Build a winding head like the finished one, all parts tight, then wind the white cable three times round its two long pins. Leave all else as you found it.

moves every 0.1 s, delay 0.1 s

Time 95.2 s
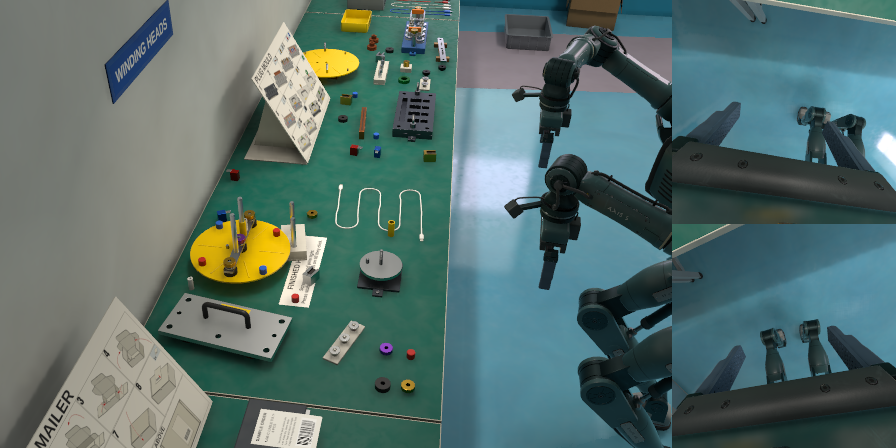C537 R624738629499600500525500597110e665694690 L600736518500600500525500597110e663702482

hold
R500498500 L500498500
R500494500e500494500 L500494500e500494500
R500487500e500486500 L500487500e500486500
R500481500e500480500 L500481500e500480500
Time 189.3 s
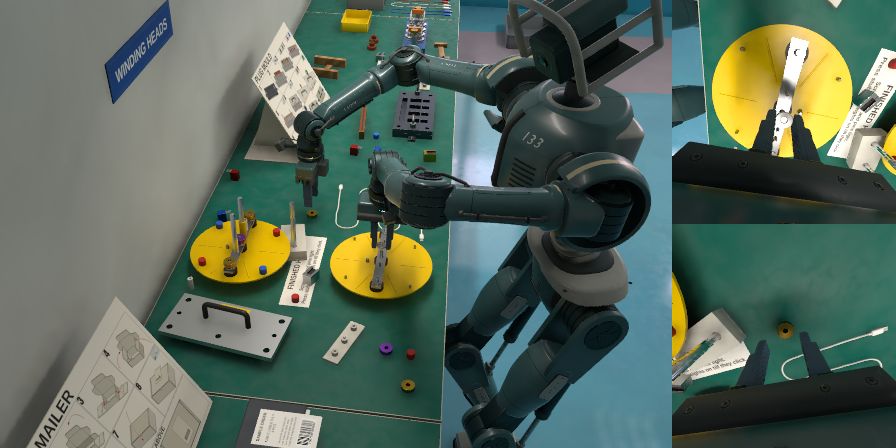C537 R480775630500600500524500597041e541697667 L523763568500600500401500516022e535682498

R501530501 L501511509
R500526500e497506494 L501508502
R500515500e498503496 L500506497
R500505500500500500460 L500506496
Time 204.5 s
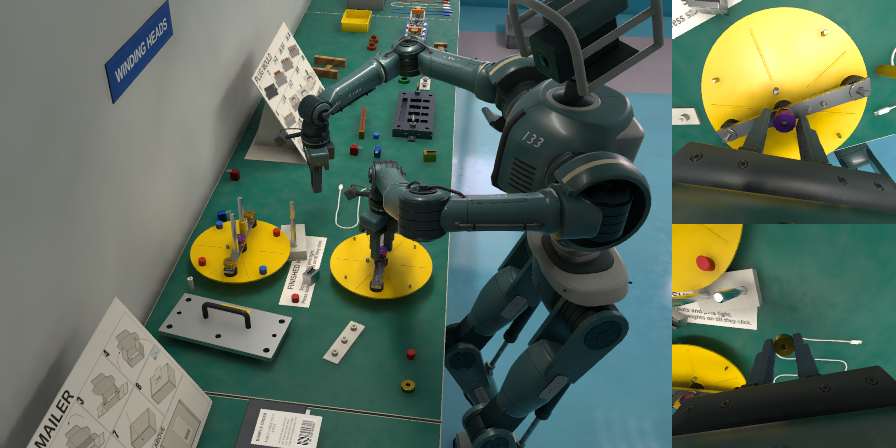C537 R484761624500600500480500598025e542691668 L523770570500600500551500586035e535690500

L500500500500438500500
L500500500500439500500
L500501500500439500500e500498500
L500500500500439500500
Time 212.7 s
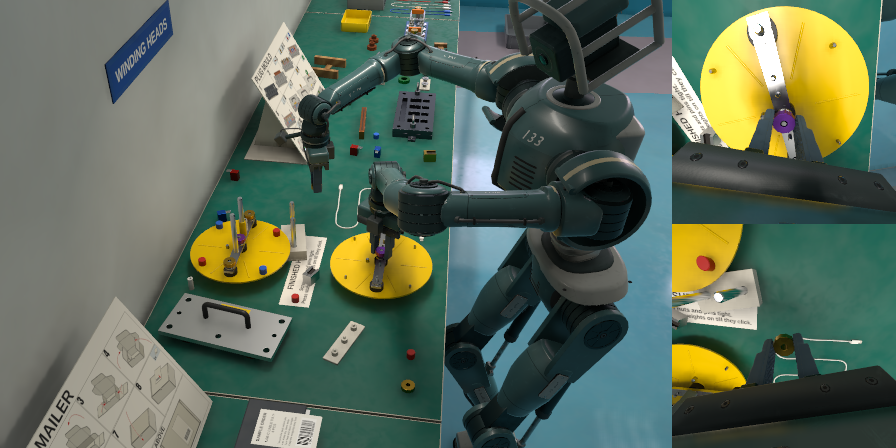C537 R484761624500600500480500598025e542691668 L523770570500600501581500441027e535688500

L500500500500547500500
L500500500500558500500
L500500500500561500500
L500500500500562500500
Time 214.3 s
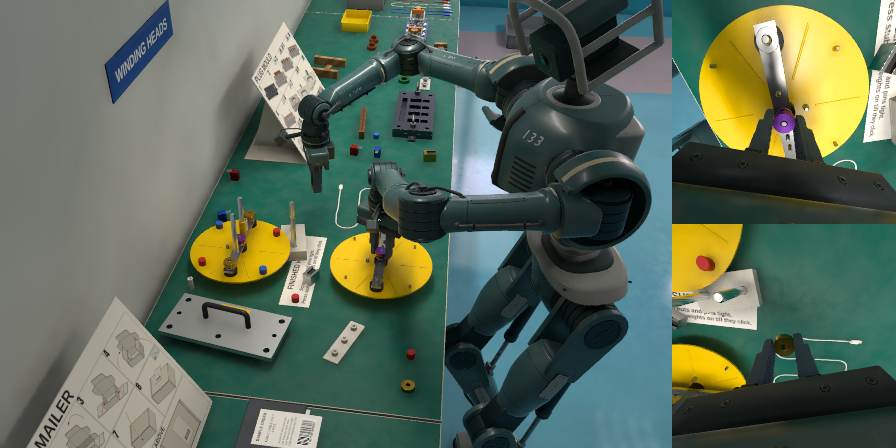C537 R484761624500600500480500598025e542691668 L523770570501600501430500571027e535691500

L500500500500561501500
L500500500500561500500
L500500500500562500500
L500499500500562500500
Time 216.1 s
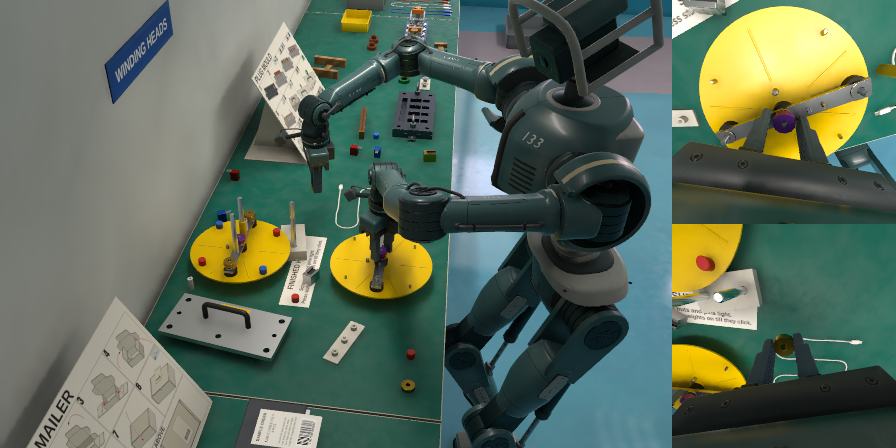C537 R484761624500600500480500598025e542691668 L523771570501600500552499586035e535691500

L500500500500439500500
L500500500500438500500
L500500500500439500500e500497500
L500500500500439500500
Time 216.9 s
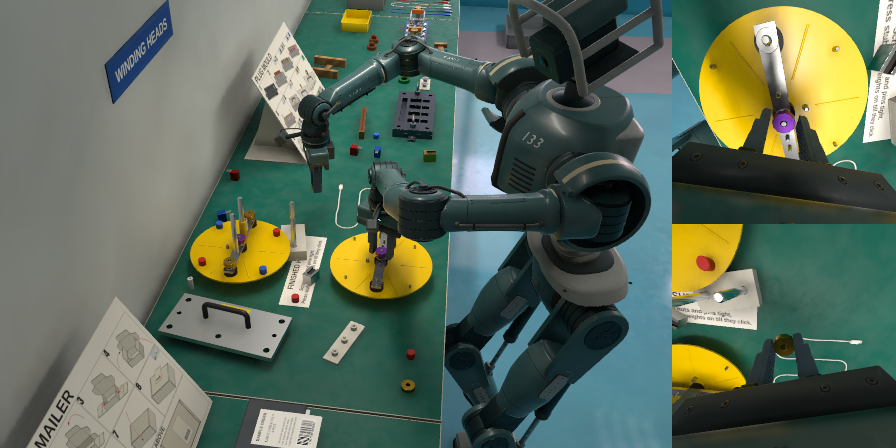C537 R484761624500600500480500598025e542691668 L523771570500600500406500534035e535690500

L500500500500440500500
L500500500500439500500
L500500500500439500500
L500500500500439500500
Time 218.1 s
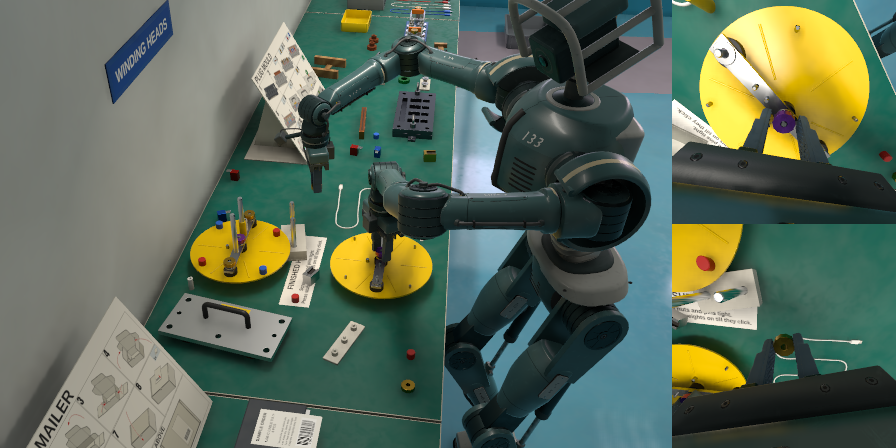C537 R484761624500600500480500598025e542691668 L523771570500600501565500424035e535689500

L500500500500486500500
hold
L500500500500504500500
L500500500500524500500
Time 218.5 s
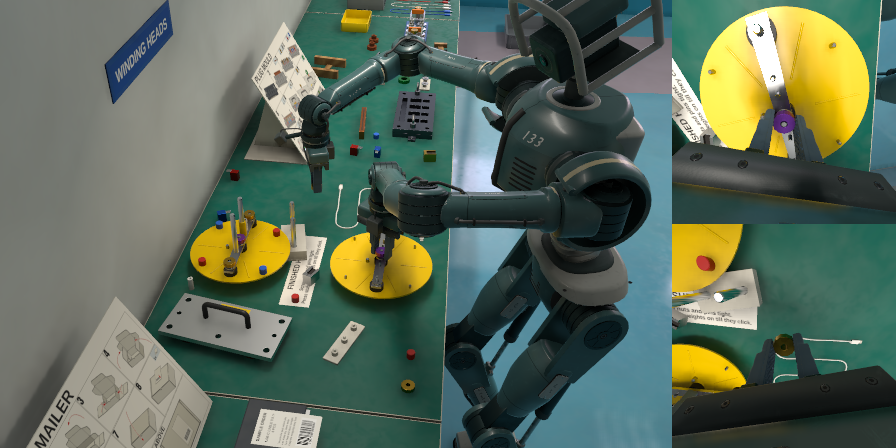C537 R484761624500600500480500598025e542691668 L523771570500600501580500440026e535688500

L500500500500547500500
L500500500500559500500
L500500500500560500500
L500500500500561500500
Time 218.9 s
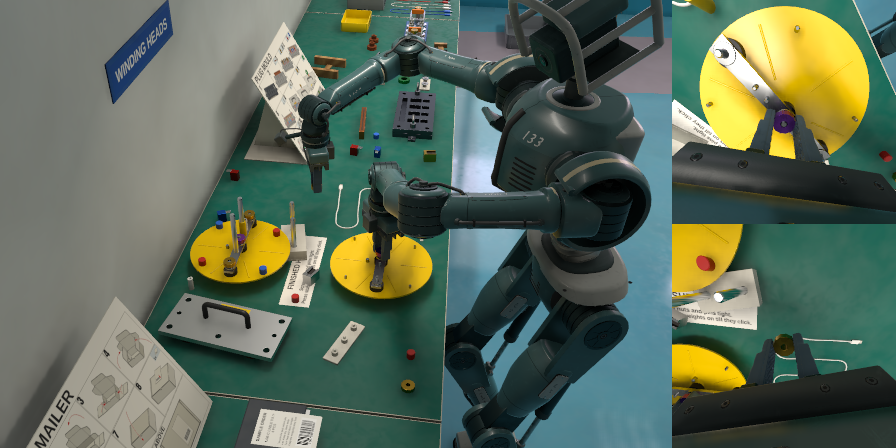C537 R484761624500600500480500598025e542691668 L523771570501600501527500404025e535689500

L500500500500562500500
L500500500500562500500
L500500500500562500500
L500500500500561501500
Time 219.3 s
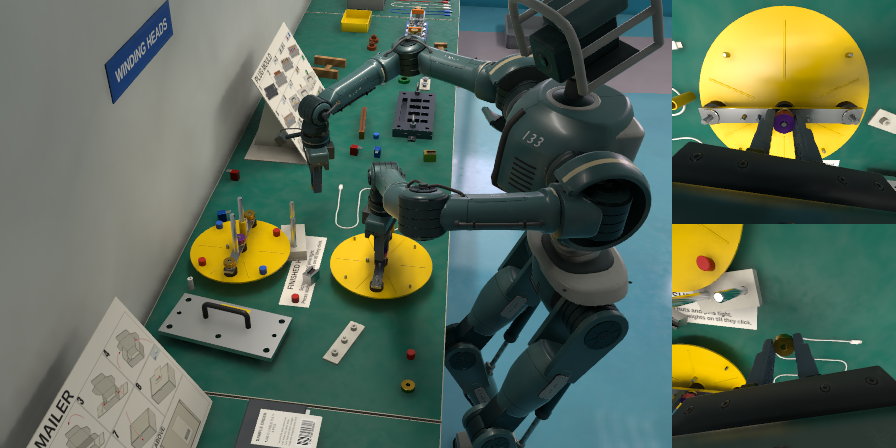C537 R484761624500600500480500598025e542691668 L523771570501600500443501418025e535690500

L500500500500561501500
L500500500500561500500
L500500500500561500500
L500500500500561500500
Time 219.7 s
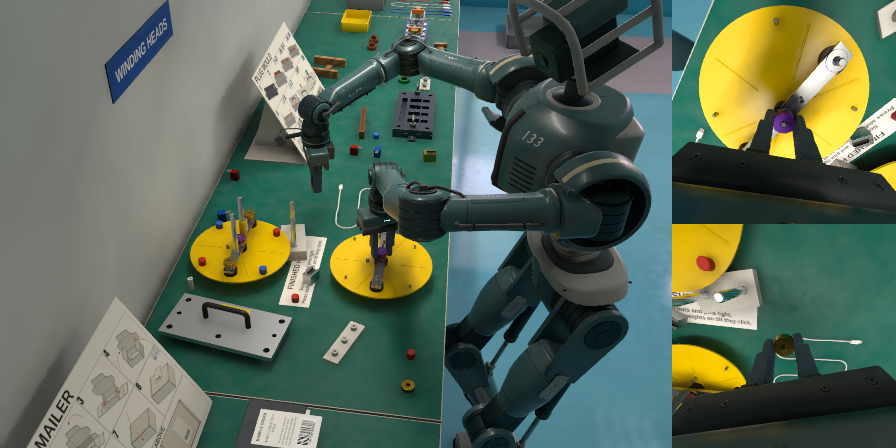C537 R484761624500600500480500598025e542691668 L523771570501600500400501492025e535690500

L500500500500561500500
L500500500500561500500
L500500500500562500500
L500500500500561500500
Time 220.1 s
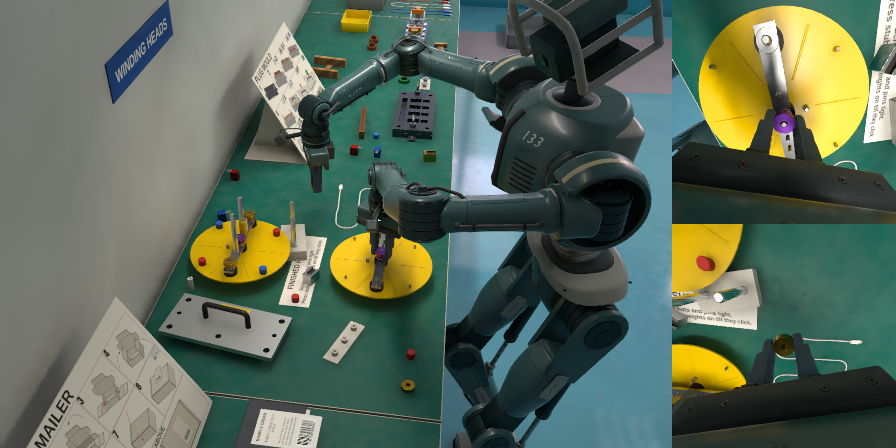C537 R484761624500600500480500598025e542691668 L523771570501600500430500571025e535691500

L500500500500561500500
L500500500500561500500
L500500500501562500500
L500500500501561500500
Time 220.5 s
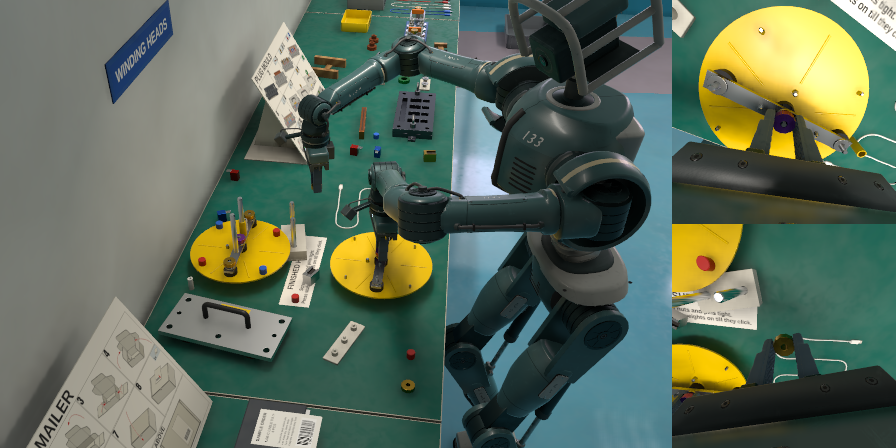C537 R484761624500600500480500598025e542691668 L523771570500600500510500599025e535691500

L500499500500561500500
L500499500500562500500
L500499500500558500510
L500499500500536500500
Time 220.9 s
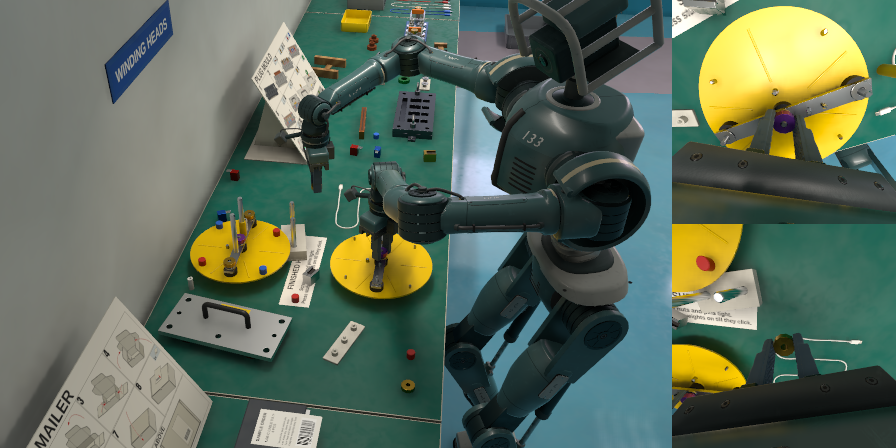C537 R484761624500600500480500598025e542691668 L523771570500600500583500556025e535691500

L500499500500514500500
hold
hold
hold
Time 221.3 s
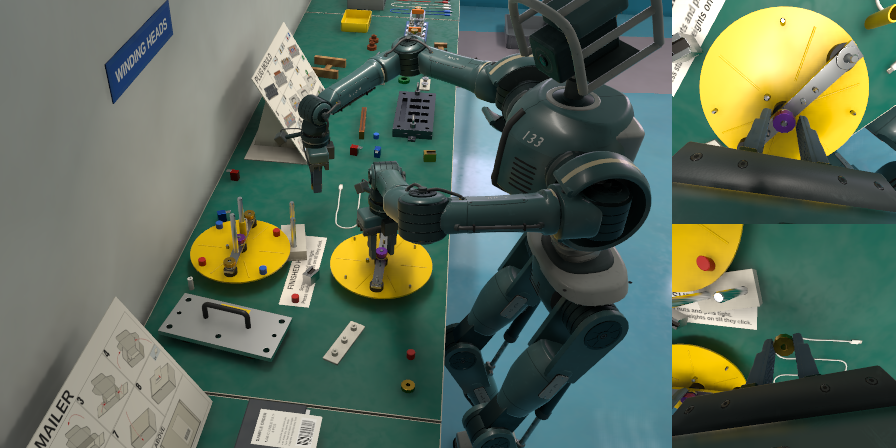C537 R484761624500600500480500598025e542691668 L523771570500600500593500536035e535691500

L500501500500476500500e500497500
L500501500500453500500
L500500500500441500500
L500499499500441500500
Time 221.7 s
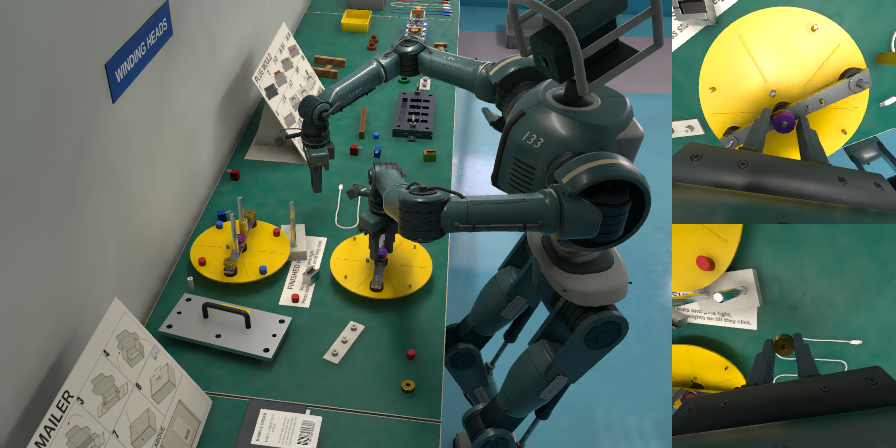C537 R484761624500600500480500598025e542691668 L523771570500600500570500572035e535691500

L500500499500440500500
L500501500500440500500
L500500500500440500500e500498500
L500500500500440500500
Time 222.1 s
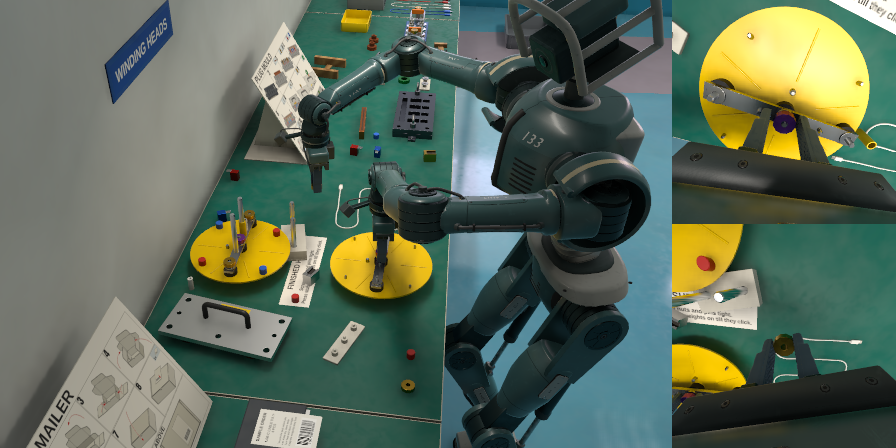C537 R484761624500600500480500598025e542691668 L523771570500600500481500598035e535691500

L500500500500441500500
L501501500500441500500
L500500500500440500500
L500500500500440500500e500497500
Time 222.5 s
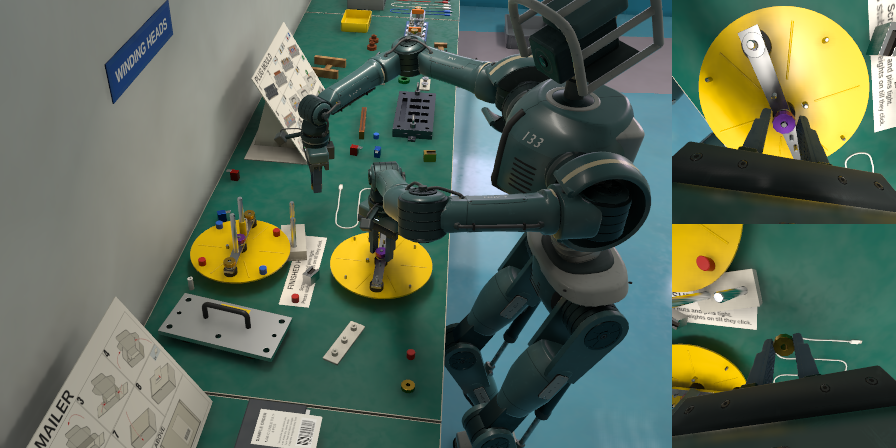C537 R484761624500600500480500598025e542691668 L523771570501600500419500559035e535691500

L500500500500440500500
L500500500500441500500
L500500500500440500500
L500500500500441500500
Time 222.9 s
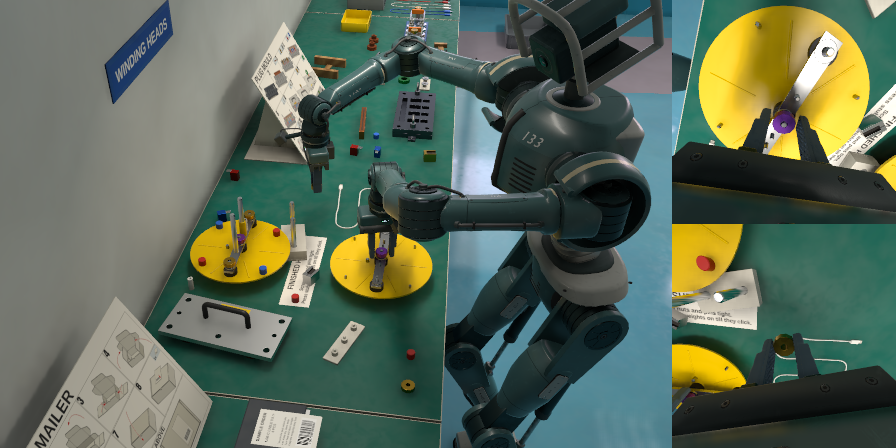C537 R484761624500600500480500598025e542691668 L523771570501600500403501477035e535690500

L500500500500441500500
L500500500500441500500e500496500
L500500500500440500500
L500500500500440500500
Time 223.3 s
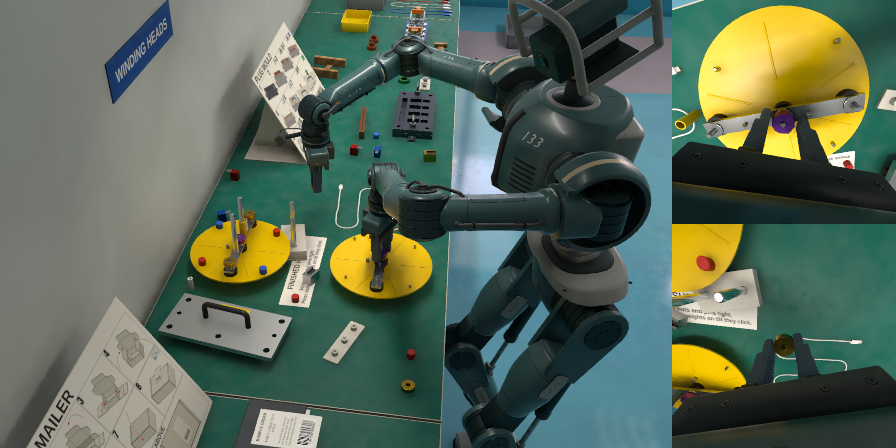C537 R484761624500600500480500598025e542691668 L523771570501600501463501407035e535689500

L500500500500440500500
L500500500500440500500
L500500500500439500500
L500500500500440500500
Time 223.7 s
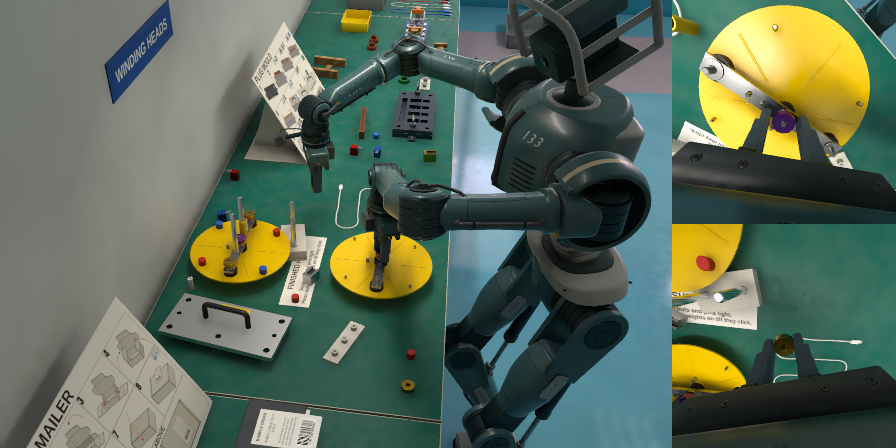C537 R484761624500600500480500598025e542691668 L523771570500600501536501407035e535689500

L500500500500440500500e499497503
L500500500500445499465
L500500500500464499500
L500500500500485500500
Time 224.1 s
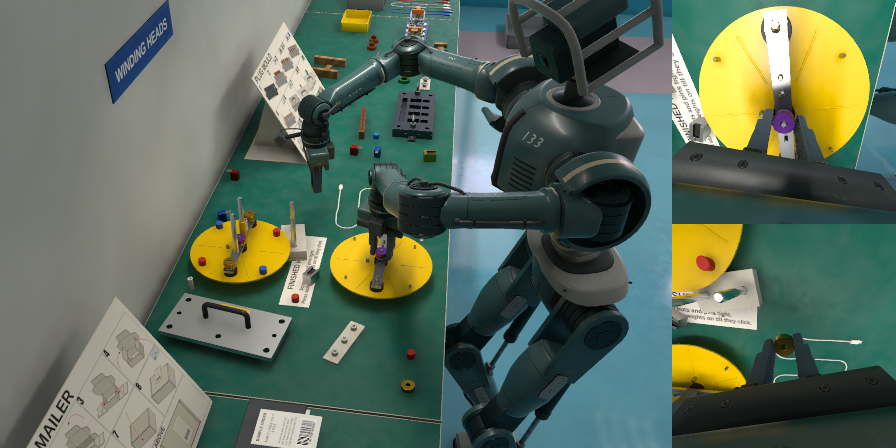C537 R484761624500600500480500598025e542691668 L523771570501600501594500465027e535689500

hold
L500500500500504500500
L500500500500525500500
L500500500500547500500
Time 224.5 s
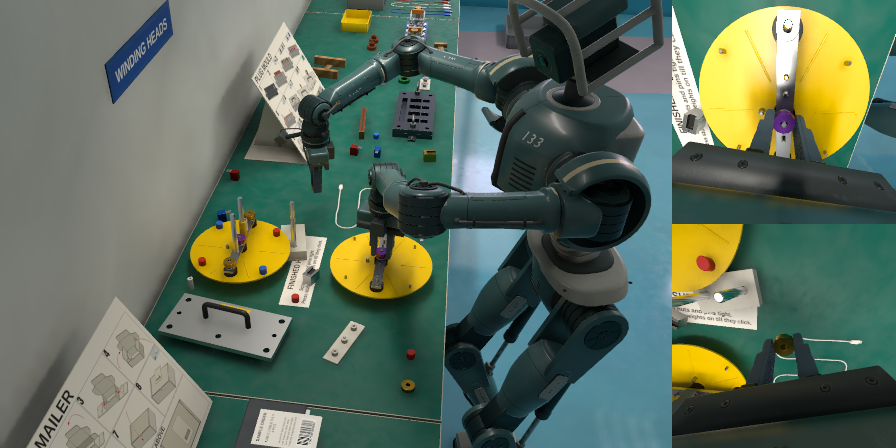C537 R484761624500600500480500598025e542691668 L523771570500600501589500455025e535689500

L500500500500559500500
L500500500500561500500
L500500500500561500500
L500500500500561501500
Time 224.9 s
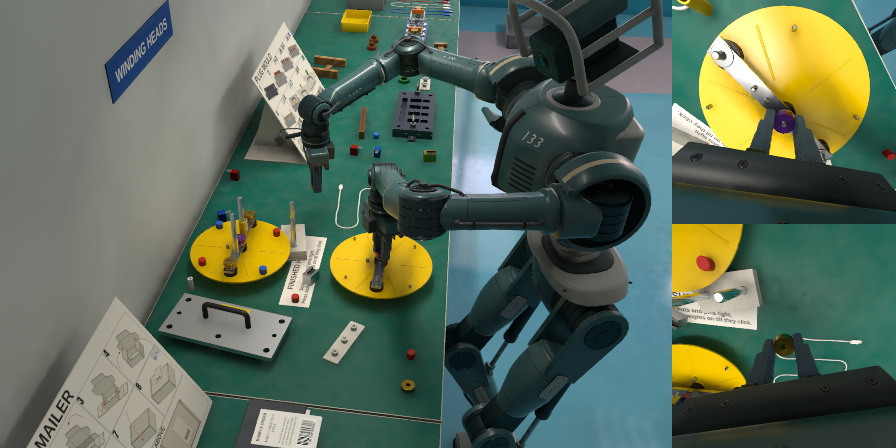C537 R484761624500600500480500598025e542691668 L523771570501600501524500403025e535690500

L500500500500561501500
L500500500500561500500
L500500500500562500500
L500500500500562500500
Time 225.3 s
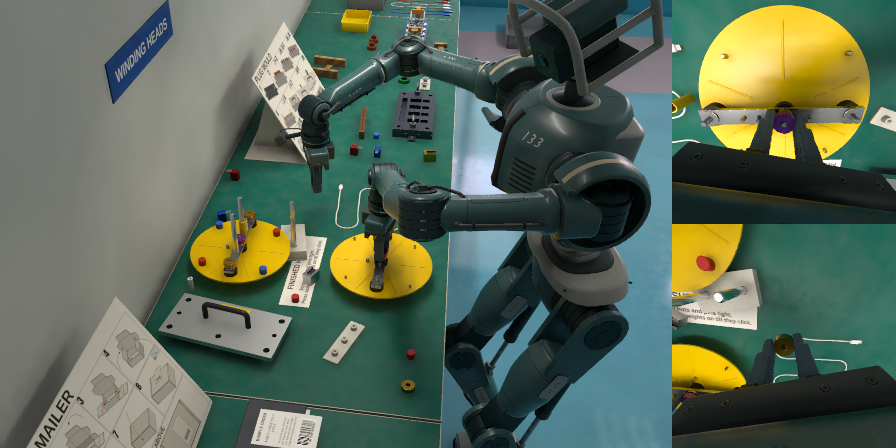C537 R484761624500600500480500598025e542691668 L523771570501600500450501413025e535690500

L500500500500562500500
L500500500500561500500
L500500500500561500500e500496501
L500500500501561500500
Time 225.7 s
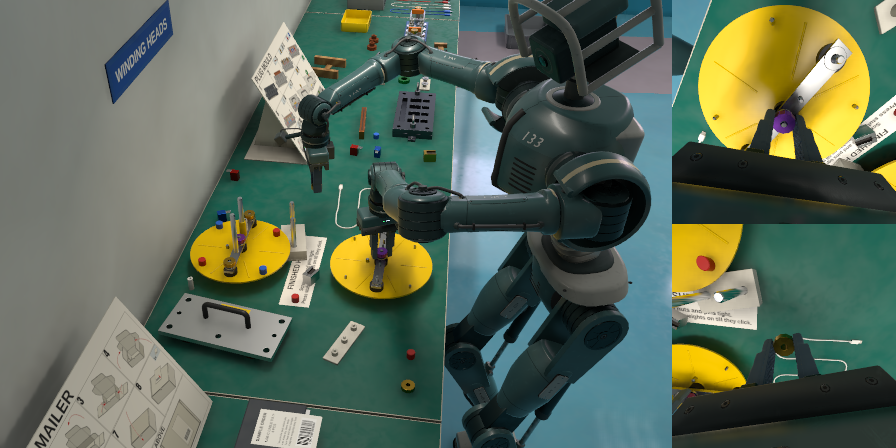C537 R484761624500600500480500598025e542691668 L523771570501600500400501495025e535690500

L500500500501561500500
L500500500501560500500
L500500500500561500500
L500500500500562500500
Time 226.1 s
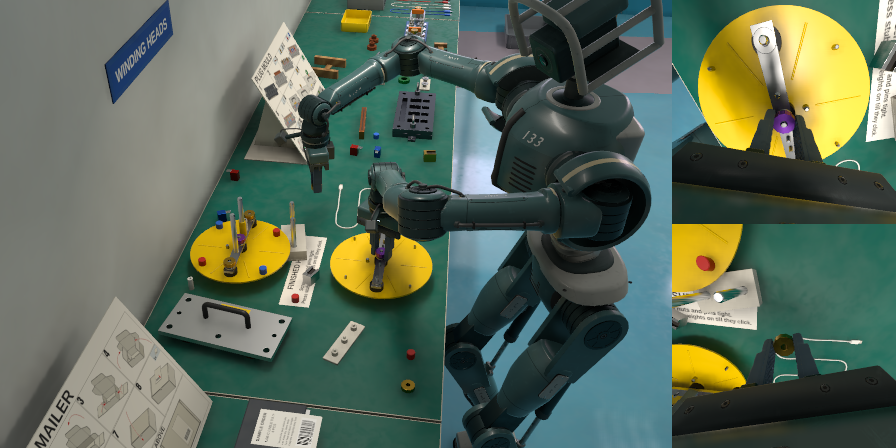C537 R484761624500600500480500598025e542691668 L523771570501600500424500565025e535690500

L500500500501562500500
L500500500501561500500
L500499500500561500500
L500499500500561500500
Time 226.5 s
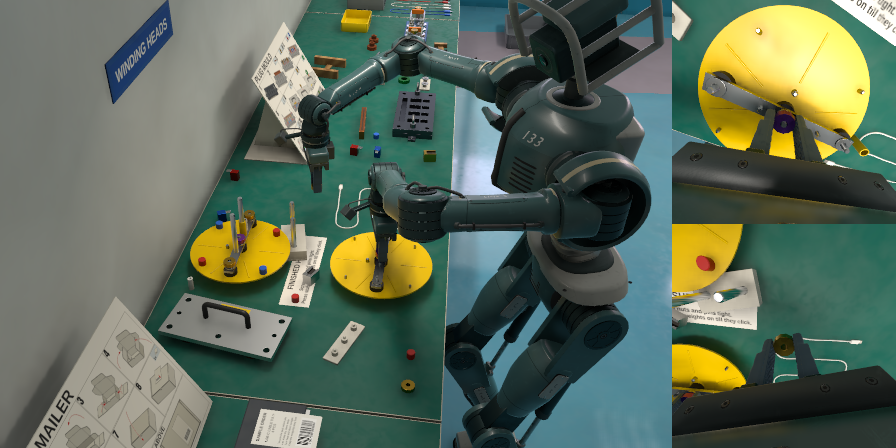C537 R484761624500600500480500598025e542691668 L523771570501600500514500599025e535691500

L500499500501561500500
L500499500501558500500
L500499500500538500500
L500499500500516500500
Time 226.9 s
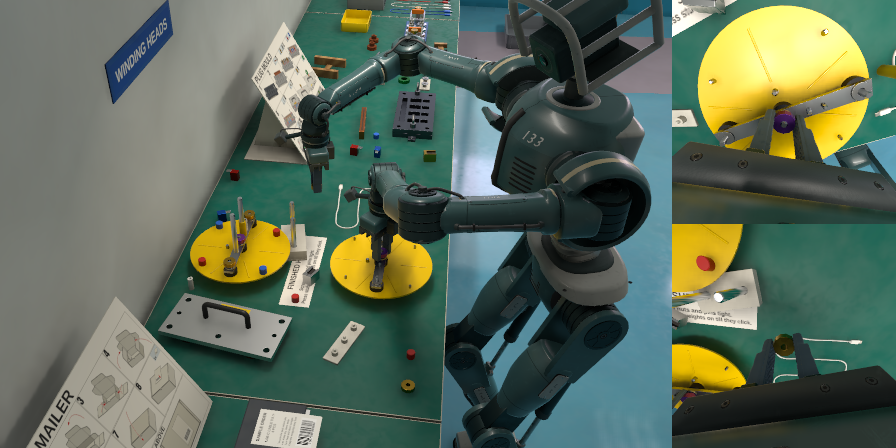C537 R484761624500600500480500598025e542691668 L523771570501600501576499566026e535691500

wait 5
L500499500500502500500
hold
hold
L500499500500502500510
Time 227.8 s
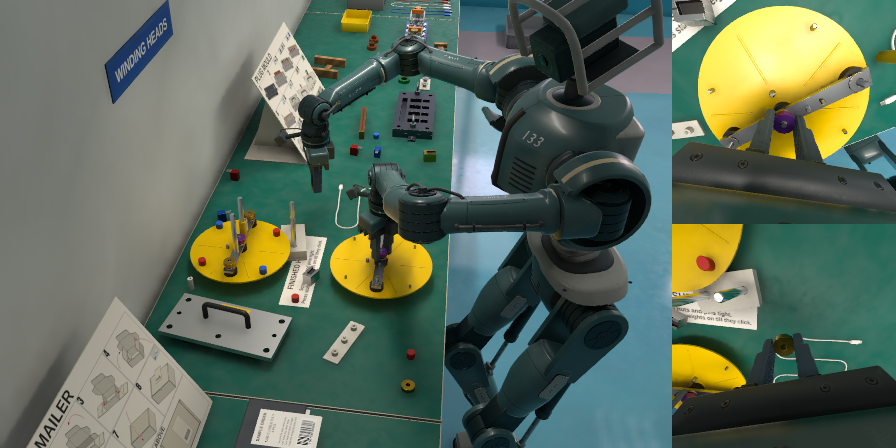C537 R484761624500600500480500598025e542691668 L523771570501600500577499563026e535691500

L500499500500502500509
L501499499
hold
L500490499500499500500
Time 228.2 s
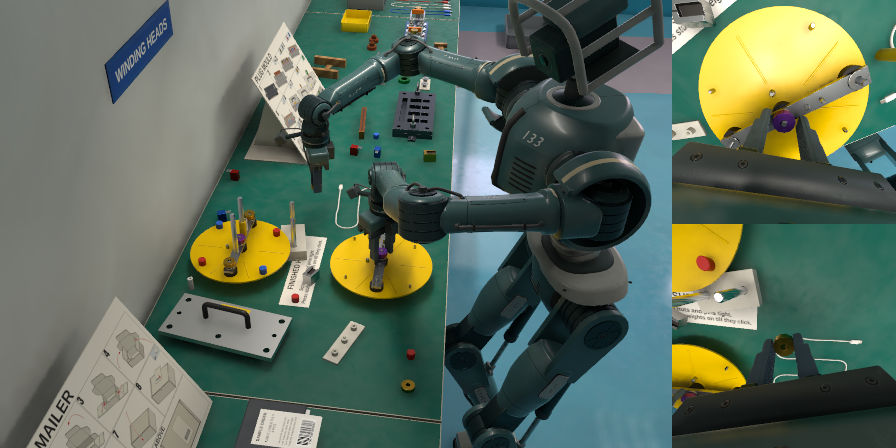C537 R484761624500600500480500598025e542691668 L524771570501600501579499562035e535691499

L500474498500497500500
L501464488500487500506
L503468472500471500500
R504500491500497500500 L504479460500458500500e507479460
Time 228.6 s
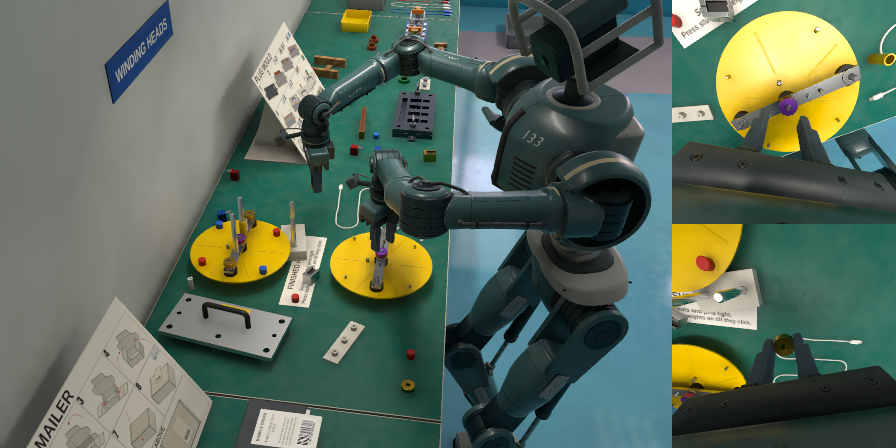C537 R484761624500600500480500598025e542691668 L524759565500600501564499576041e536684492

R510500476500492500500 L505491454500452500500e510484456
R517500462500488500500 L506498453501450499500e513490455
R521500454500486500500e487497485 L506500452501449499500
R523501449500484500500 L505500451500449499500
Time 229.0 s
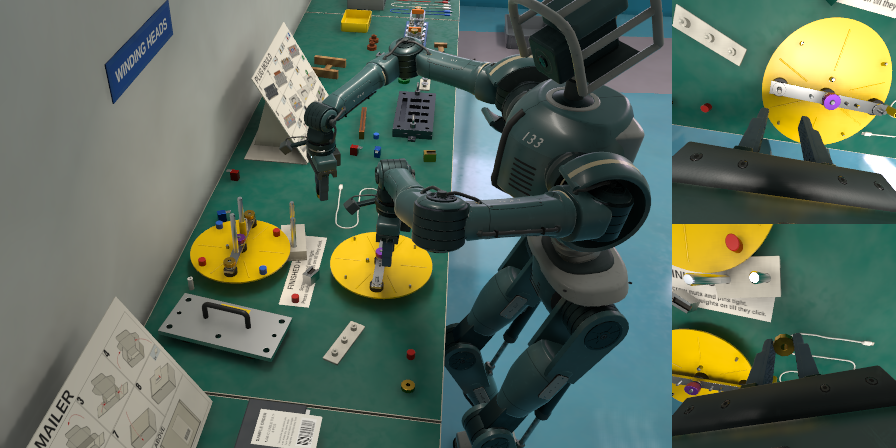C537 R490761610500600500466500594025e539691665 L526756545500600501499499600041e541678474

R523501449500484500500 L505500453500450500500
R523502450500484499500 L505501453500450500500
R523501449500483499500 L506500452500449499500
R522501449500483500500 L506500452500449499500e528497464
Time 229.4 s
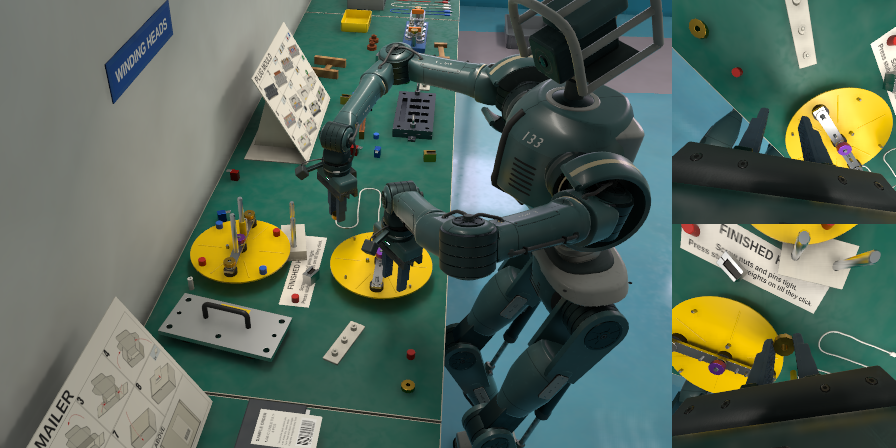C537 R498761592500600500447500585025e533691657 L528756528499600502440498580041e548677460

R523501448500484500500 L506500452499449499500
R523501450500484500500 L505501453499450499500
R523501449499484500500 L505501452500449500500
R522500449499484500500 L506502452500449500500e537502471
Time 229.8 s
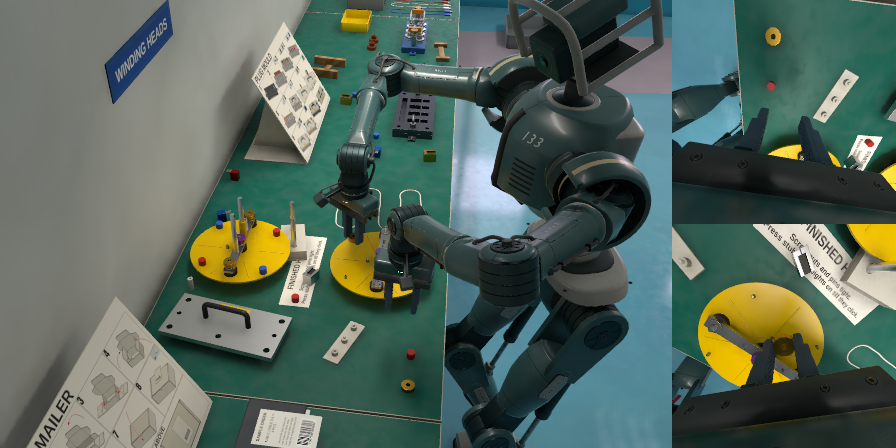C537 R508762567500600500426500568025e525693639 L530757505500600501400499510041e565678442

R522500450500484500500 L506504453500450500500
R520501455500485500500e493500459 L505514457499454499500
R516501463500488500500e496500466 L504529463499462499500
R510501476499493500500e498500478 L502537476499475500500
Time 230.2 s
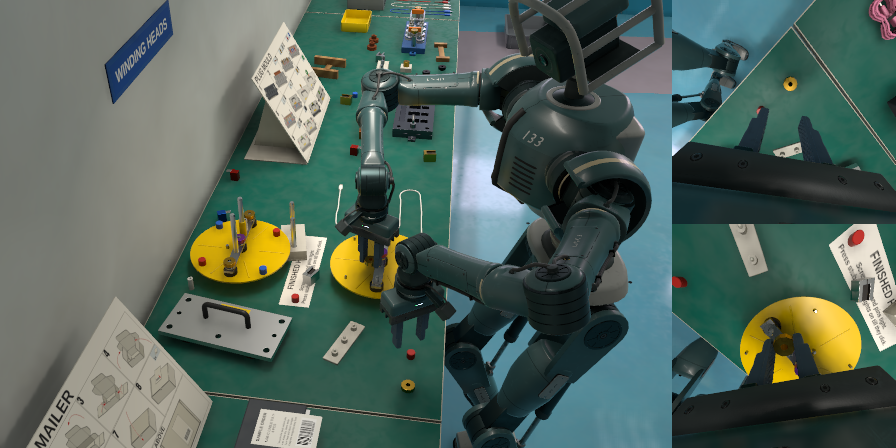C537 R516762550500600500415500553025e522694625 L532761489500600501412500452041e576679434

R505501490 L502538490500488500500
R501499498500499500500 L500527498
L500512501
R500500500500500500500
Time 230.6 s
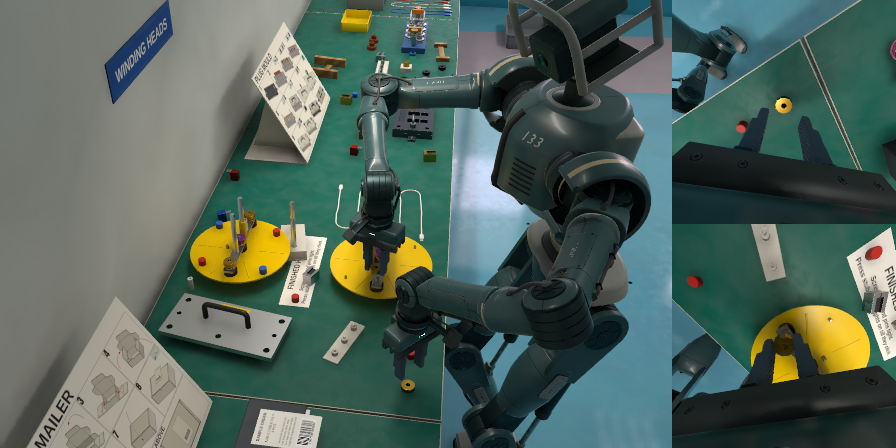C537 R518762546500600500412500548025e521693619 L532774484500600501421500438041e577685433

hold
hold
R503505506 L500513501
R505510510 L500526501
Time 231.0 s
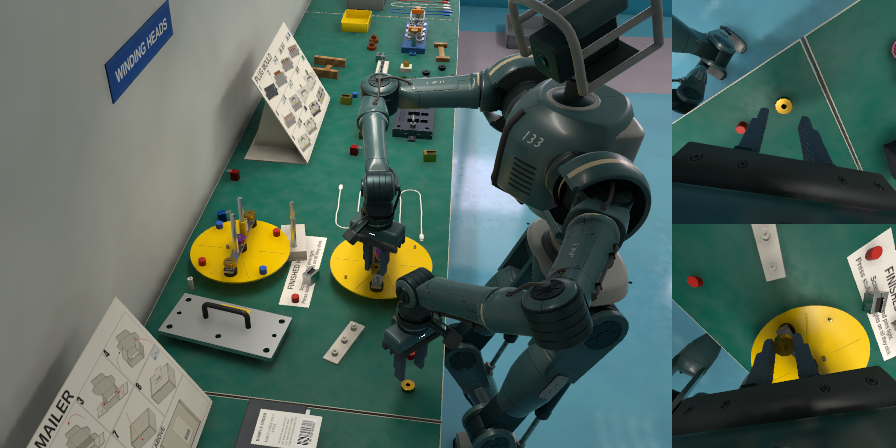C537 R518763546500600500413500549025e521694620 L533776485500600501421500438041e576686433

R503511508 L500530500
R500509502500500501500 L500525500
R498507499 L500515500
R498506498 L500506500500500500460
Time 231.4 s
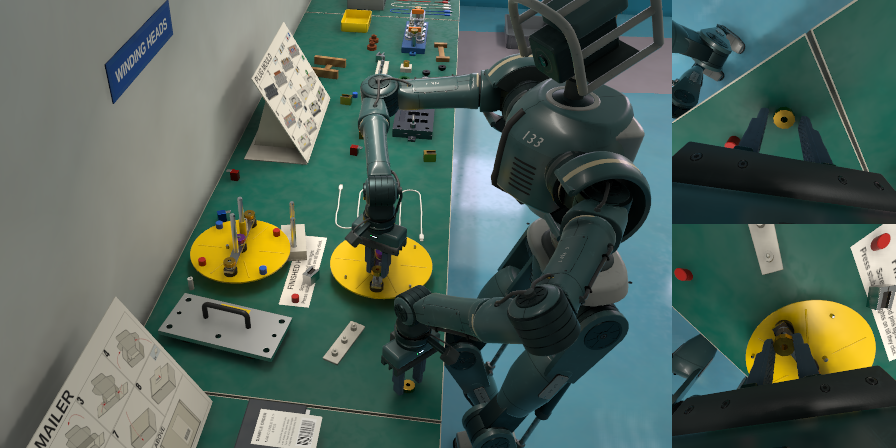C537 R519767548499600500413499549025e522695621 L533786485500600500421500438041e573690435

R499505499
R500505499
hold
L500500500
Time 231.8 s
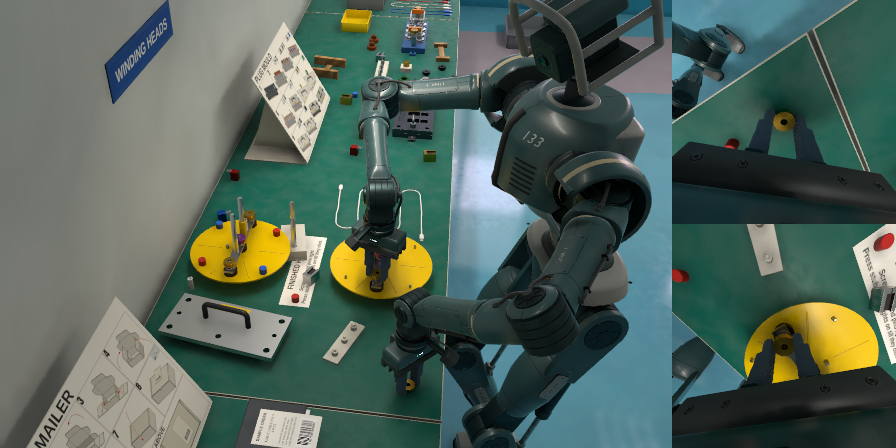C537 R519769548499600500413499549025e522697620 L533786485500600500421500438026e573691435

hold
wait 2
L500497500
L500481500500499500500
L499463500500496500500
